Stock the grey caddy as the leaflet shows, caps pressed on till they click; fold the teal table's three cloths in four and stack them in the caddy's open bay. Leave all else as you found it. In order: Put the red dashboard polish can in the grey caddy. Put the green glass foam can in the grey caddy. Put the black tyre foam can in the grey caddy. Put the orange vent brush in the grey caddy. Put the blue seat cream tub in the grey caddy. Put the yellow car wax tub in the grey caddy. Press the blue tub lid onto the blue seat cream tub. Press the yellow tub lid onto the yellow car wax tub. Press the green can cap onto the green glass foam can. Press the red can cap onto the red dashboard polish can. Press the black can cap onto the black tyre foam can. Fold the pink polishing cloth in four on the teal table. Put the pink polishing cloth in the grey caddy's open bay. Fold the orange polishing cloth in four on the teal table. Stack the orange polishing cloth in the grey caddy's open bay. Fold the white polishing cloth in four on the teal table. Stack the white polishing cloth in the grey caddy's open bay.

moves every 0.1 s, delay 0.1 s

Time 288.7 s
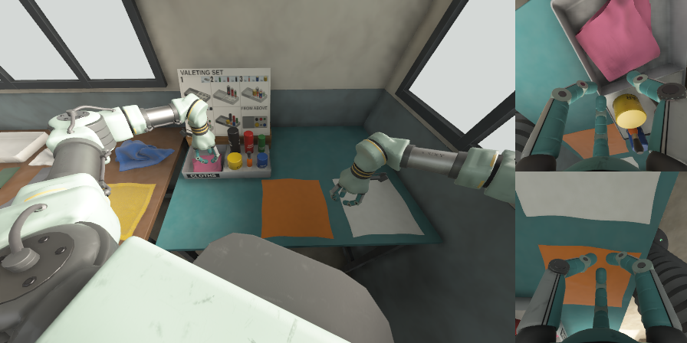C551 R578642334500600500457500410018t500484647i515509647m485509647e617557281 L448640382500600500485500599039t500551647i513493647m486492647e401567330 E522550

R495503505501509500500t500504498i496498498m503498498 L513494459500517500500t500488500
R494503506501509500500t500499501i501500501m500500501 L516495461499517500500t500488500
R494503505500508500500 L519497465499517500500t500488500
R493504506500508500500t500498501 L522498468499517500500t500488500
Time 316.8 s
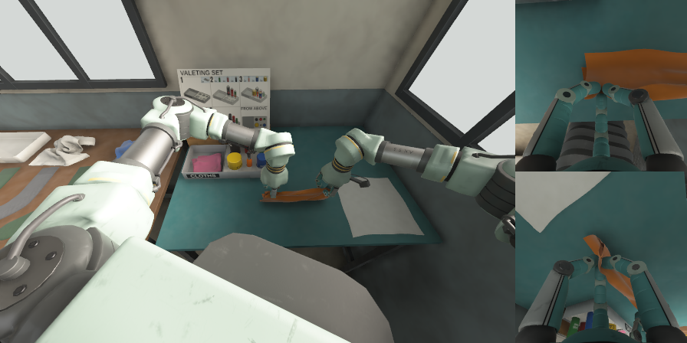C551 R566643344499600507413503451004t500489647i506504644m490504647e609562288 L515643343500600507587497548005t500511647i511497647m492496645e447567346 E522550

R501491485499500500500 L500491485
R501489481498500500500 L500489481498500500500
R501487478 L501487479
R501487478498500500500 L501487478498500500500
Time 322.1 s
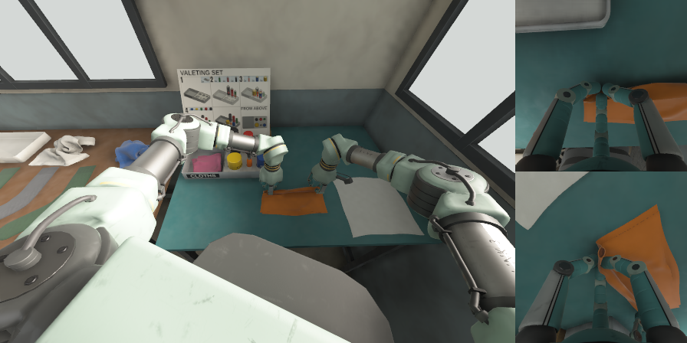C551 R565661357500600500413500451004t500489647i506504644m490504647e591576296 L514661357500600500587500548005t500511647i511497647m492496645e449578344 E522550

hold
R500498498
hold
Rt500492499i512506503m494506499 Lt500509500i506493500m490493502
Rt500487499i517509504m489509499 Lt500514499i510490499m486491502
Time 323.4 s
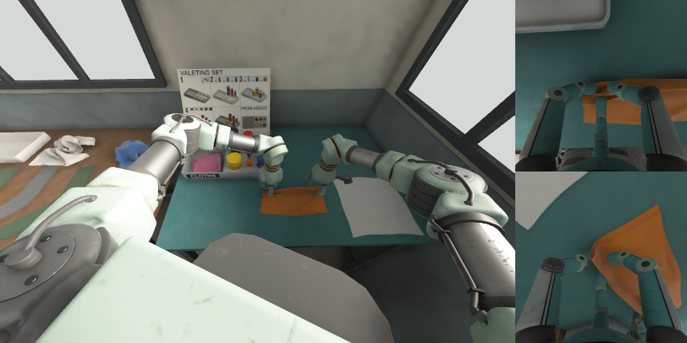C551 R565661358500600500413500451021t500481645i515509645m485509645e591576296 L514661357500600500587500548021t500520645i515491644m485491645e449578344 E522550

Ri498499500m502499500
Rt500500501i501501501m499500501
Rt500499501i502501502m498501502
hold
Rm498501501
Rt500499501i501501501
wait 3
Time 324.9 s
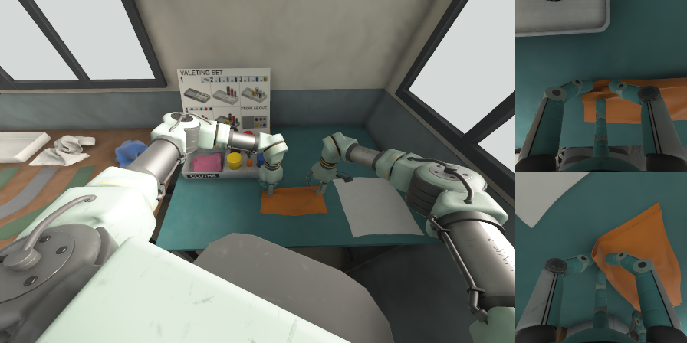C551 R565659359500600500413500451020t500482646i515508646m484509647e590575297 L514660358500600500587500549028t500522647i519489647m481489647e449577344 E522550

R502481504 L499482505
R504481501 L500481502
R505481499t500496500i504503500m497502500 L501481501
R505483498 L501482500
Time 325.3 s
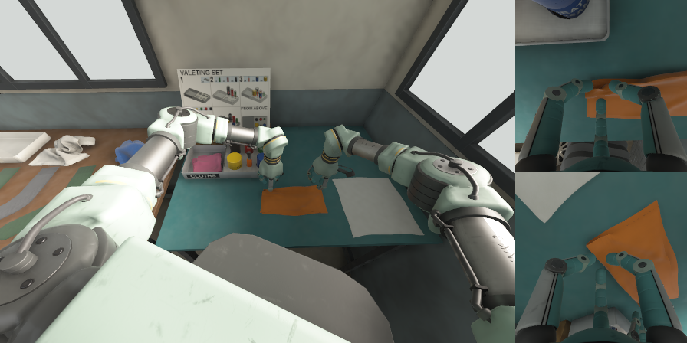C551 R566654361500600500413500451020t500482646i515508646m484509647e590572298 L514654360500600500587500549028t500522647i519489647m481489647e448574345 E522550

R505484498 L501484500
R503488498 L500487500
R503491498 L500490500
R501494499
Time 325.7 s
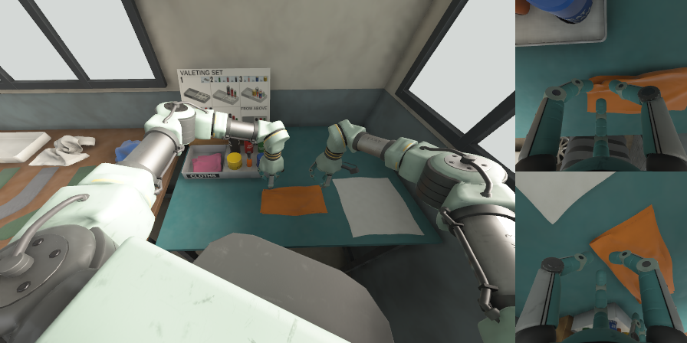C551 R567649361500600500413500451028t500478646i519511646m481511647e592569297 L514650361500600500587500548028t500522647i519489647m481489647e448570346 E522550

hold
hold
R500498498
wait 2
R505498496500501500500t500491500i508504500m492505500 L503499497500497500500t500508500i507496500m493496500
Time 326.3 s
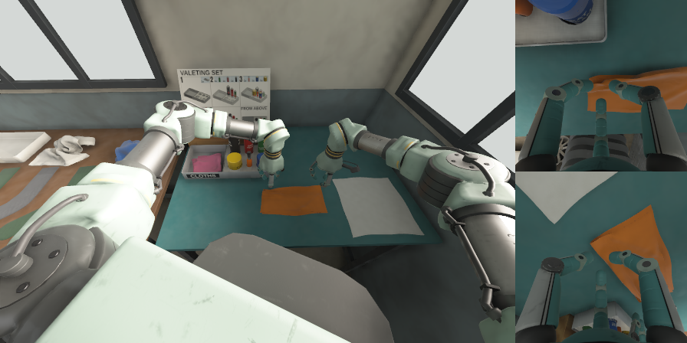C551 R567649361500600500413500451028t500478646i519511646m481511647e592568297 L514649361500600500587500548028t500522647i519489647m481489647e448570346 E522550

R509498494500503500500t500483500i515508500m485509500 L506499496500493500500t500516500i514492500m486492500
R516498491500506500500t500476500i521512500m479512500 L510500494500488500500t500519500i517490500m483490500
R521499489500507500500t500474500i523513500m477513500 L513500493500484500500
R524498488500508500500t500476500i523513500m478513500 L515501492500481500500
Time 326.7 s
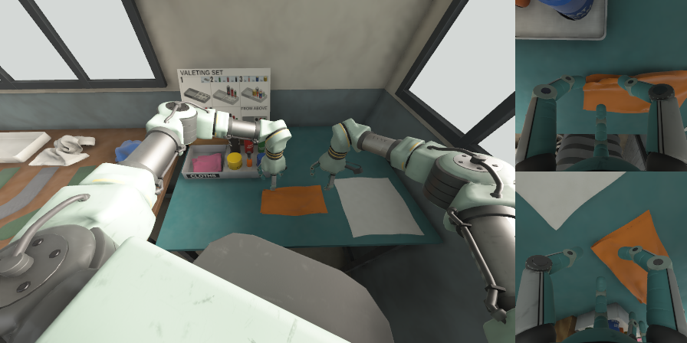C551 R571648359500600500411500454067t500457647i535520646m464520647e594567296 L516649360500600500583500555061t500539647i533481647m467481647e449570346 E522550

R525498487500509500500t500484500 L516501493500480500500
R525498487500509500500 L516500493500480500500
R524498487500509500500 L516500493500480500500
R524499487500509500500 L514501493500480500500
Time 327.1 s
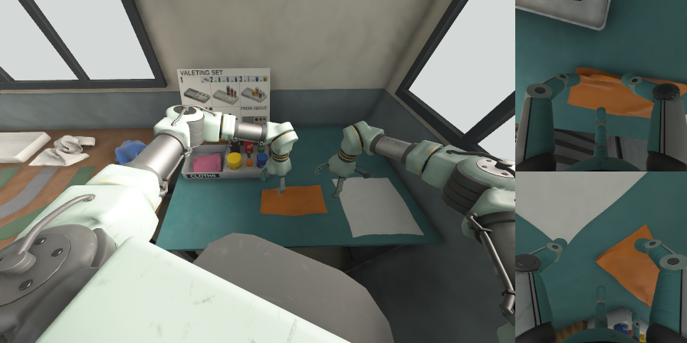C551 R579648356500600500407500463108t500437647i554531647m447531647e600567293 L521650358500600500569500572070t500543647i537478647m463478647e453572345 E522550

R522499487500509500500 L514501493500480500500
R522500487500509500500 L513502493500480500500
R521500487500509500500 L513502493500480500500
R521502487500509500500 L514504493501480500500
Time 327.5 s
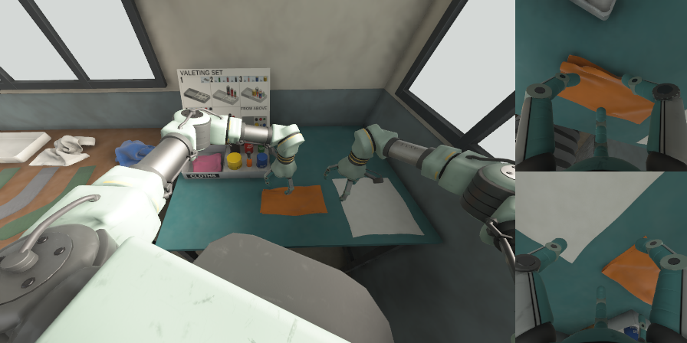C551 R586648352500600500404500473109t500437647i554531646m446531647e607567289 L526651356500600499551501586070t500543647i537478647m463478647e457575345 E522550

R522503486500508500500 L515505493501480500500
R522505485500507500500 L516507492500481500500
R522506484500507500500 L516508493500481500500
R521507484500507500500 L515509493500481500500
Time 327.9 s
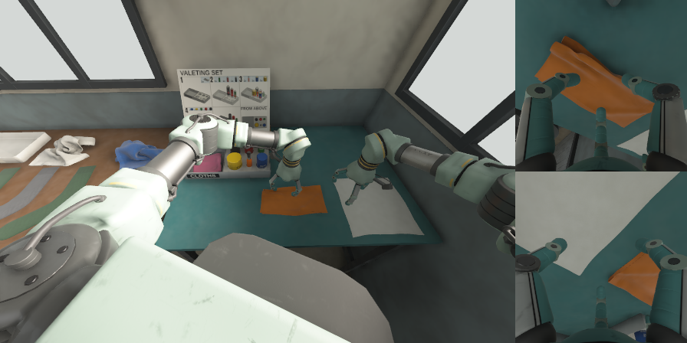C551 R593650348500600500402500482109t500437647i554531646m446531647e612567284 L530653354500600500531500595070t500543647i537478647m463478647e462578344 E522550

R519508484500508500500 L514510493500480500500
R517507485500507500500 L512508494500482500500
R515506486500507500500 L510507494500484500500
R511504489500505500500 L507505496500488500500
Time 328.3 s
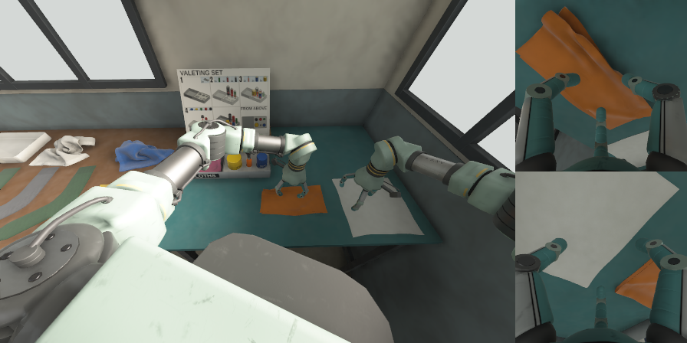C551 R600653344500600500401500490109t500437647i554531646m446531647e617569280 L535656352500600499510501600070t500543647i537478647m463478647e466582342 E522550

R508503492500504500500 L505503497501491500500
L503502498
R501500498
hold
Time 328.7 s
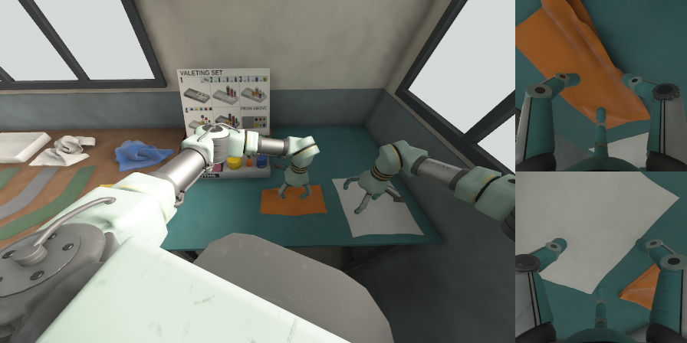C551 R602654342500600500400500494109t500437647i554531646m446531647e619570277 L537658352499600500500500600070t500543647i537478647m463478647e469584341 E522550

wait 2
L499498499
hold
L498498500
R498498499
L498498500
L498498499
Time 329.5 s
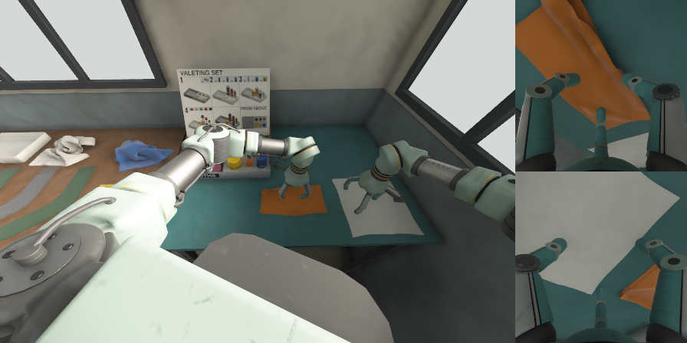C551 R603654342500600500400500494109t500437647i554531646m446531647e619570277 L537658352499600500500500600070t500543647i537478647m463478647e469584341 E522550

hold
hold
hold
Lt500520500
Lt500514501
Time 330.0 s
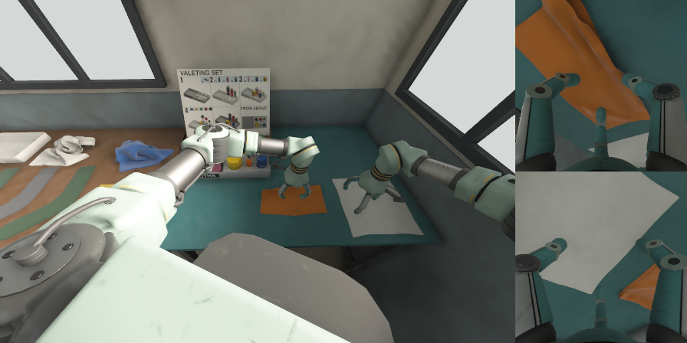C551 R602654342500600500400500494109t500437647i554531646m446531647e619570277 L537657352500600500500500600070t500543647i537478647m463478647e469584341 E522550

Lt500511501
Lt500506501
Lt500506501
Lt500507501
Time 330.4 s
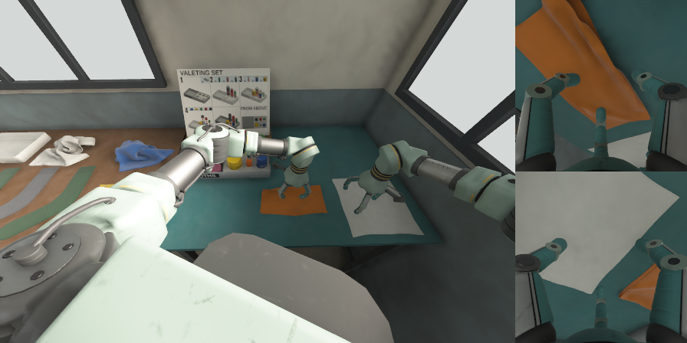C551 R602654342500600500400500494109t500437647i554531646m446531647e619570277 L537658352500600500500500600081t500559648i537478647m463478647e469584341 E522550

Lt500507500
Lt500507500
Lt500507500
Lt500507500
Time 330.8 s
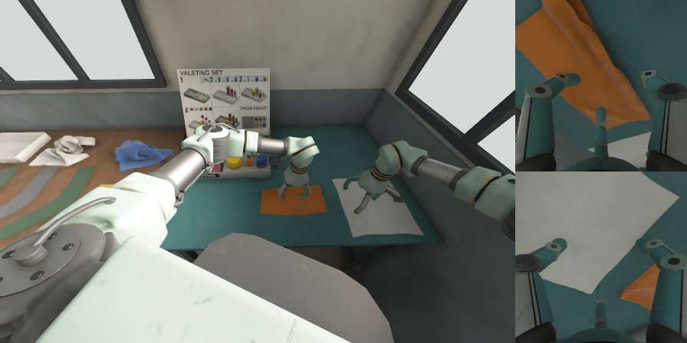C551 R602654342500600500400500494109t500437647i554531646m446531647e619570277 L537658352500600500500500600087t500568649i537478647m463478647e469584341 E522550

Lt500508499
Lt500509498
Lt500509498
Lt500506498
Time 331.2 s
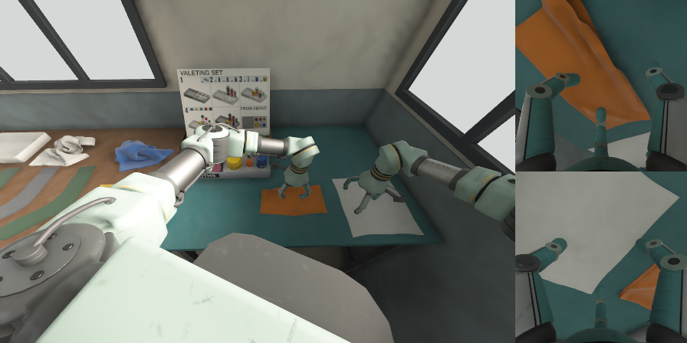C551 R602654342500600500400500494109t500437647i554531646m446531647e619570277 L537658352500600500500500600094t500579648i537478647m463478647e469584341 E522550

L499500499
L499502500
L499505500
L499508501
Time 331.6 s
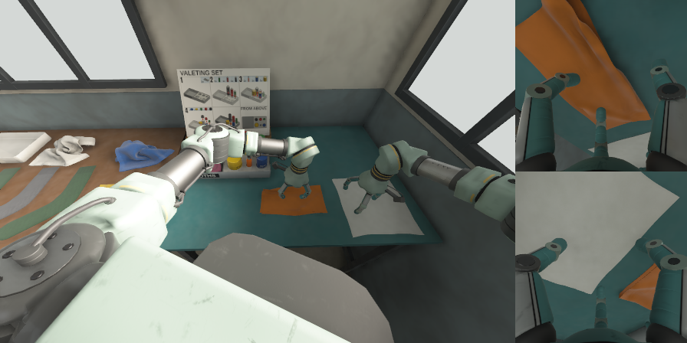C551 R602654342500600500400500494109t500437647i554531646m446531647e619570277 L537658352500600500500500600098t500585646i537478647m463478647e469584341 E522550

L499510501
L499511501
L499510501
L499509501
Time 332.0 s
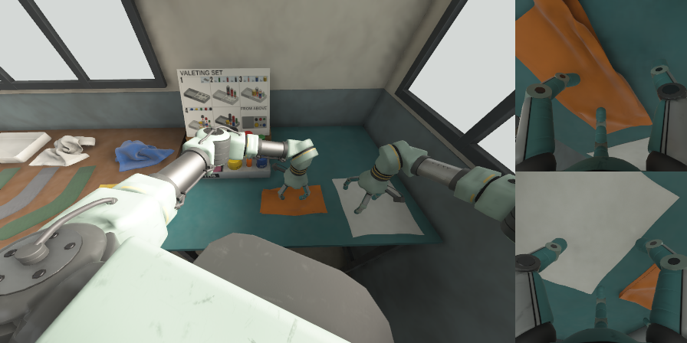C551 R602654342500600500400500494109t500437647i554531646m446531647e619570277 L537661352499600500500500600098t500585646i537478647m463478647e469586341 E522550

L499507501
L499505500
L499503500
hold
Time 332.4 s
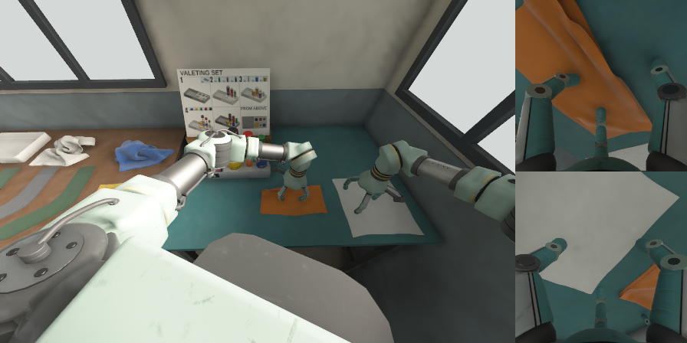C551 R602654342500600500400500494109t500437647i554531646m446531647e619570277 L537664353500600500500500600098t500585646i538478647m463478647e470587340 E522550

hold
hold
Li491505500m508505500
hold
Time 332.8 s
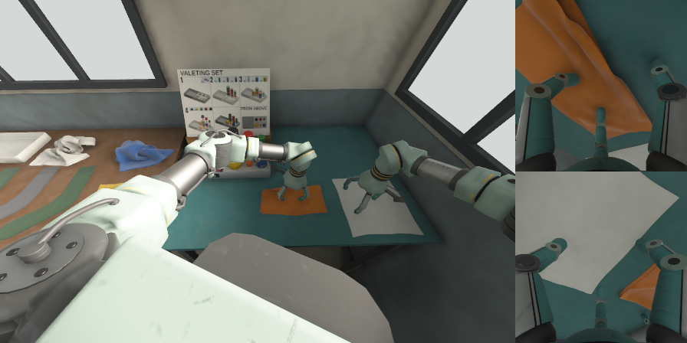C551 R602654342500600500400500494109t500437647i554531646m446531647e619570277 L537664353500600500500500600098t500585646i538478647m463478647e470588340 E522550

hold
hold
Li498501500
Lm501501500
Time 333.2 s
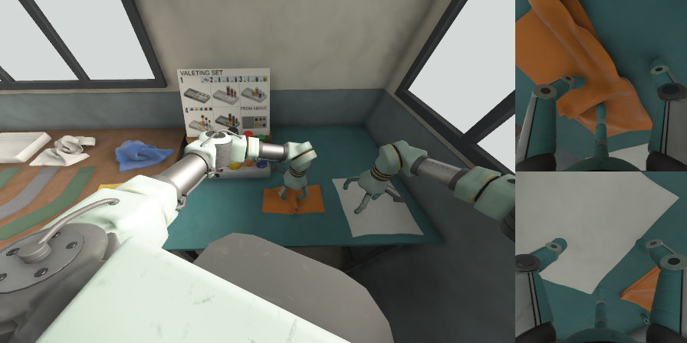C551 R602654342500600500400500494109t500437647i554531646m446531647e619570277 L537664353500600500500500600087t500585646i530482647m470482646e470588340 E522550

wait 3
Li492505500m508505500
hold
Li492505500m508505500
Li495503500m505503500
hold
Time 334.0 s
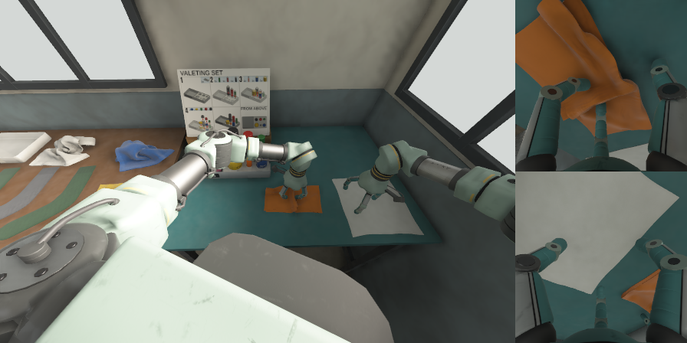C551 R602654342500600500400500494109t500437647i554531646m446531647e619570277 L537664353500600500500500600075t500585646i522487646m478487646e470588340 E522550

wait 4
Li494503501m506504501
hold
Li493504500m507504500
Li495503500
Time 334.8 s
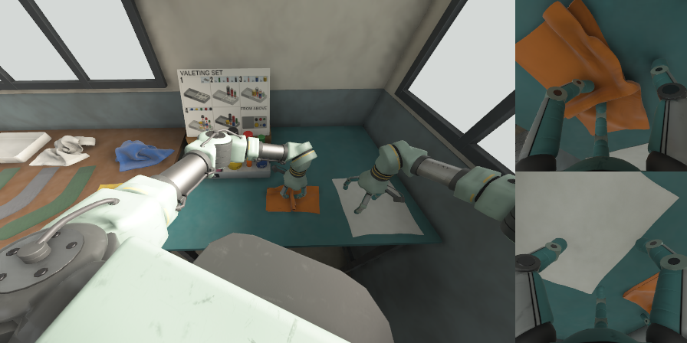C551 R602654342500600500400500494109t500437647i554531646m446531647e619570277 L537664353500600500500500600066t500585646i517490647m484491647e470588340 E522550

hold
hold
hold
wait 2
Li489506495m511506496
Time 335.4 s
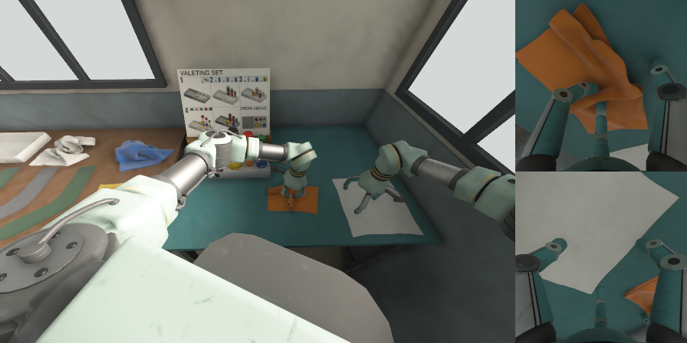C551 R602654342500600500400500494109t500437647i554531646m446531647e619570277 L537664353500600500500500600059t500585646i512493646m488493646e470588340 E522550

hold
Lm509505496
L499500499m508503496
hold
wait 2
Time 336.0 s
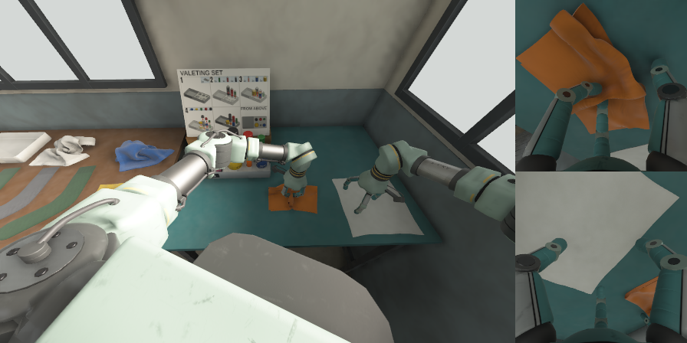C551 R602654342500600500400500494109t500437647i554531646m446531647e619570277 L537665353500600500500500600053t500585646i509498645m491498645e470588340 E522550

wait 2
L499496500
L499492500
L499486500
L499482499
L499479498
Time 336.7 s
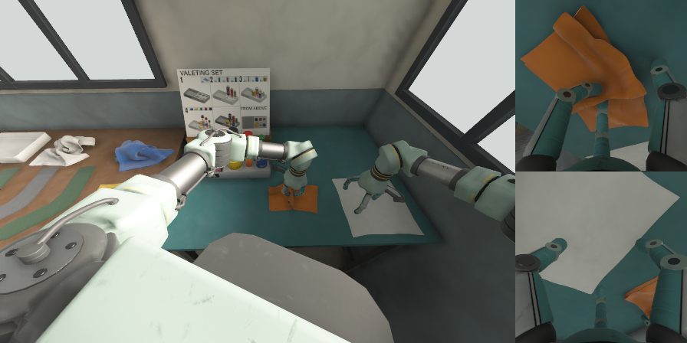C551 R602654342500600500400500494109t500437647i554531646m446531647e619570277 L537662353500600500500500600052t500585646i509498645m491498645e470587340 E522550

L499478499
L499477499
L498478499
L499479499
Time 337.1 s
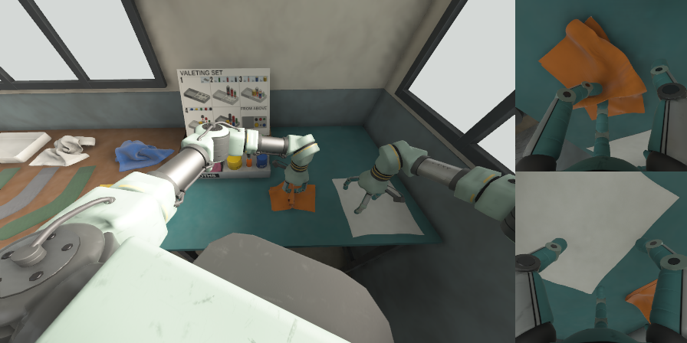C551 R602654342500600500400500494109t500437647i554531646m446531647e619570277 L537656353500600500500500600052t500585646i509498645m491498645e469583342 E522550

L499482499
L499486499
L499489499
hold
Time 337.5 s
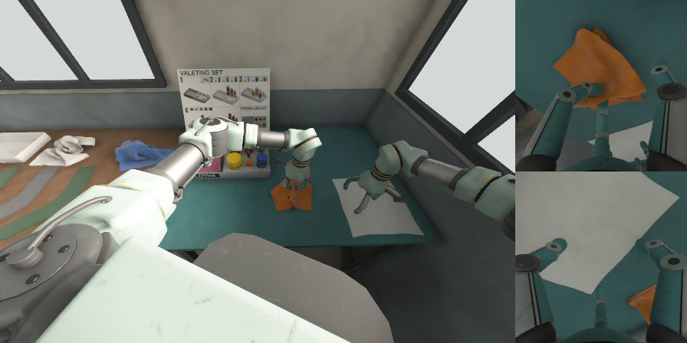C551 R602654342500600500400500494109t500437647i554531646m446531647e619570277 L537650353500600500500500600052t500585646i509498645m491498645e468579343 E522550

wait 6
L499499499
hold
hold
L498492499
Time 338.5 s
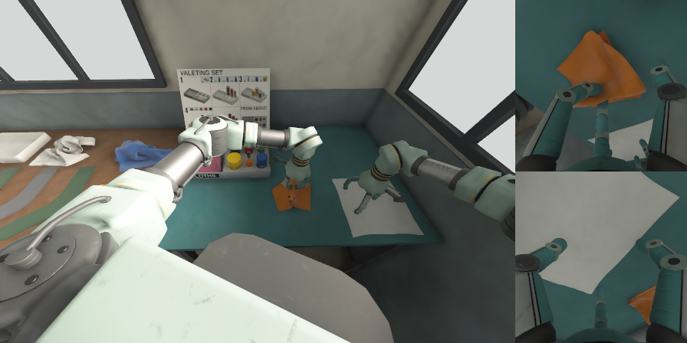C551 R602654342500600500400500494109t500437647i554531646m446531647e619570277 L537649353500600500500500600052t500585646i509498645m491498645e468578343 E522550

L496483499
L495470499
L493462499
L488458499
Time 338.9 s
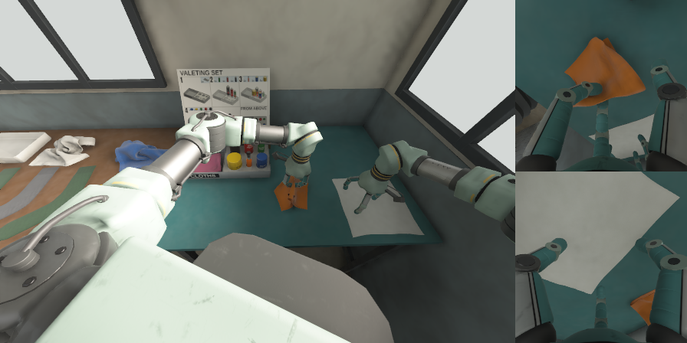C551 R602654342500600500400500494109t500437647i554531646m446531647e619570277 L536644353500600500500500600052t500585646i509498645m491498645e467576344 E522550

L481460499
L473466499499499500500
L466474498
L460481498
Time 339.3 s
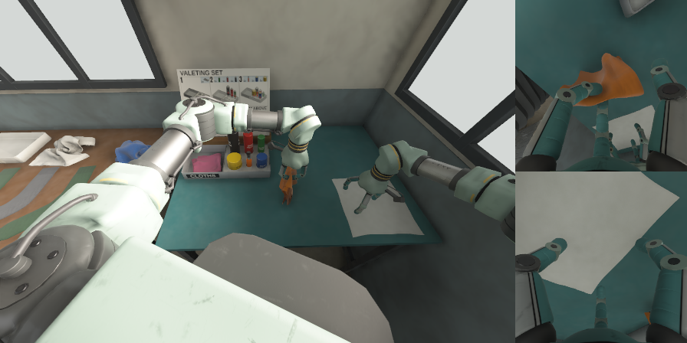C551 R602654342500600500400500494109t500437647i554531646m446531647e619570277 L530632353500600500499500600052t500585646i509498645m491498645e462568346 E522550

L456487498500499500500
L455490498
L455491498500499500500
L455492498
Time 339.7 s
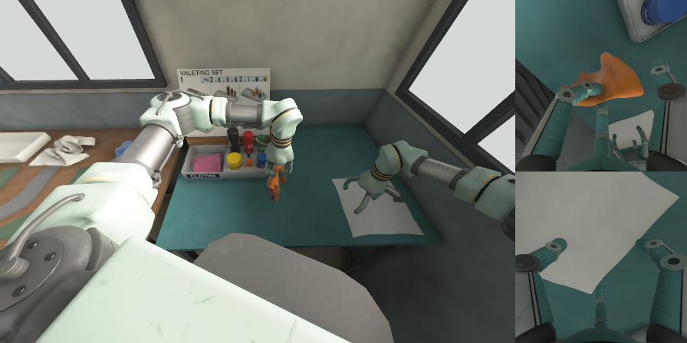C551 R602654342500600500400500494109t500437647i554531646m446531647e619570277 L517628352500600500498500600052t500585646i509498645m491498645e448564347 E522550

L455492498500499500500
L455492498
L456492498500499500500
L456492498
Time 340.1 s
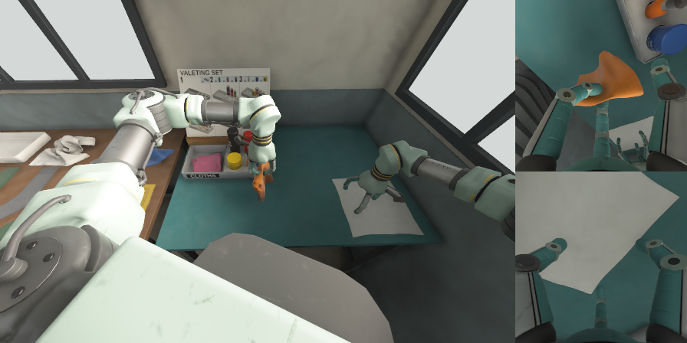C551 R602654342500600500400500494109t500437647i554531646m446531647e619570277 L503626352500600500497500600052t500585646i509498645m491498645e434563345 E522550

L456492499500498501500
L455492499
L455493500
L455494500
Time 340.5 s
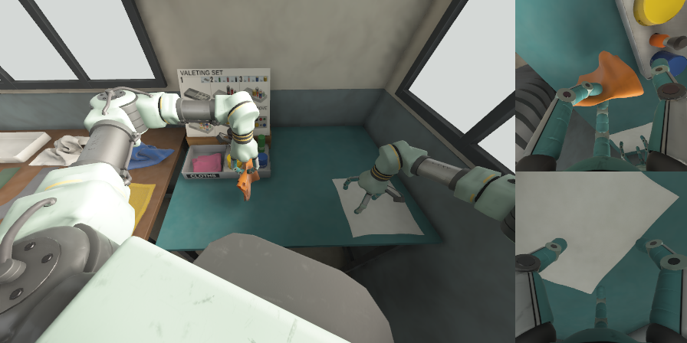C551 R602654342500600500400500494109t500437647i554531646m446531647e619570277 L488623352500600500496500600052t500585646i509498645m491498645e421561341 E522550

L456495501499499500500
L456495501
L456496503
L456497504500499500500
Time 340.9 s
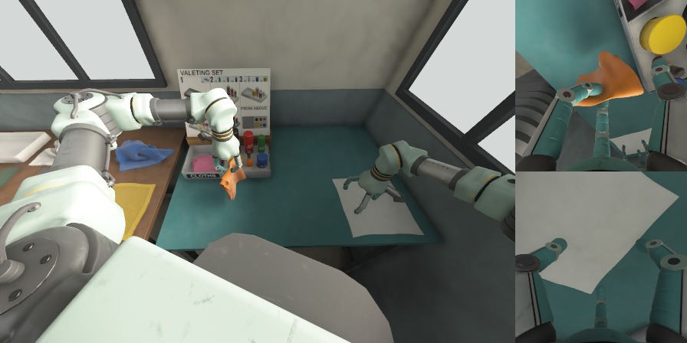C551 R603654342500600500400500494109t500437647i554531646m446531647e619570277 L474622353500600500495500600052t500585646i509498645m491498645e408559335 E522550

L456498504
L456498504
L456498504
L456498505500499501500
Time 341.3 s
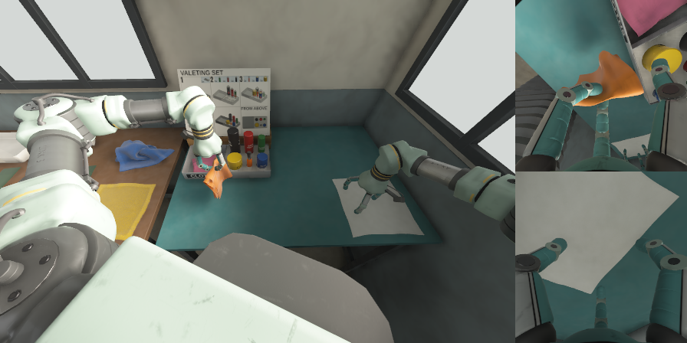C551 R603654342500600500400500494109t500437647i554531646m446531647e619570277 L460622354500600499494501600052t500585646i509498645m491498645e396558327 E522550

L456499505
L456499505
L456499505501499500500
L460498504501499500500
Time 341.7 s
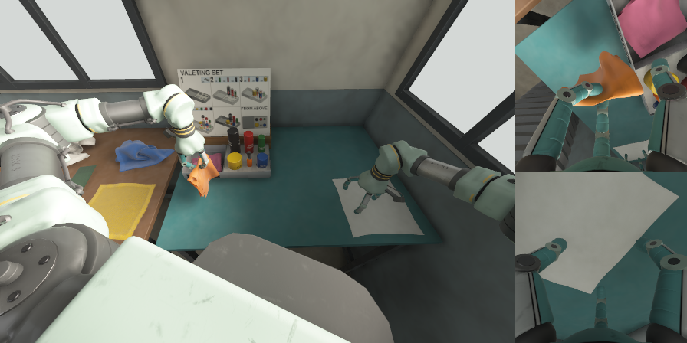C551 R603654342500600500400500494109t500437647i554531646m446531647e619570277 L445622356500600499493501600052t500585646i509498645m491498645e387558319 E522550

L465498503
L474498502500499500500
L481498501
hold
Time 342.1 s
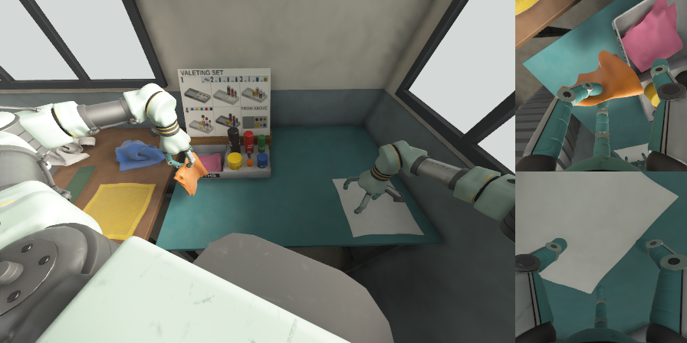C551 R603654342500600500400500494109t500437647i554531646m446531647e620570277 L435622358500600500492500600052t500585646i509498645m491498645e381558312 E522550

hold
L499498499
hold
hold
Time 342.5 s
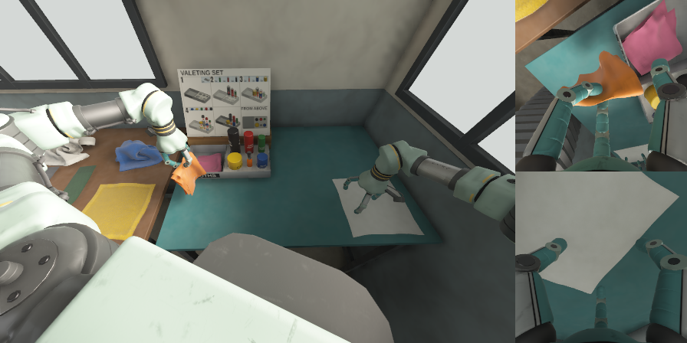C551 R603654342500600500400500494109t500437647i554531646m446531647e620570277 L432622358500600500492500600052t500585646i509498645m491498645e380557311 E522550

hold
hold
hold
L502498498
